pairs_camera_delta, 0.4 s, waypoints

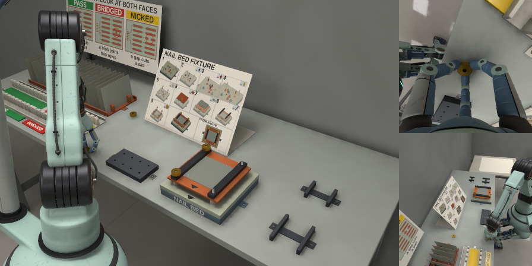R -420 59 1432, 3 82 57, 65 -45 61, 23, tips 0 -20 146, 16 9 146, -18 10 146. Base. Camera 853, -4 -83 -56

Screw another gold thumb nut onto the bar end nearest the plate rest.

position x=+6 y=-8 z=-10 rotation rx=-0.1 ry=-1.6 rz=-1.1 grip=-15 thumb thumb_x=+0 thumb_y=+14 thumb_z=-6 index index_x=-17 index_y=-9 index_z=-9 middle middle_x=+18 middle_y=-10 middle_z=-10 | base forward=+0 left=+1 turn_left=+0.0
